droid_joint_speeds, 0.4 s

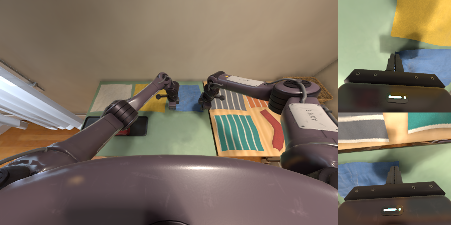R joints 74 32 -107 64 -60 -2 34, 550 -237 813, 2 0 -100, -100 1 -2, 0. L joints 52 -8 -47 32 -69 -57 12, 549 -20 820, 0 1 -100, 100 0 0, 2. Torso joints 815. Base. Head 0 60. Camera 124 -2 1509, 49 0 -87, 0 -100 0

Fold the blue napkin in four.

[-0.06, -0.07, -0.03, -0.12, 0.05, 0.00, -0.05, 0.60, 0.00, 0.00, 0.00, 0.00, 0.00, 0.00, 0.00, 0.99, 0.000, 0.000, 0.000, 0.000, 0.00, 0.00]
